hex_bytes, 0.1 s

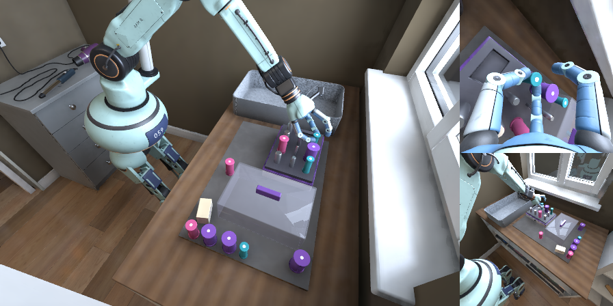R 288 508 543, 59 70 -40, -26 -30 -92, 35, tips 0 -20 147, 32 19 147, -17 10 146. Base. Camera 638, -1 74 67, 100 1 0

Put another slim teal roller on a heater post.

7F37FA810800800800DC5800800800800800800800800800800800800
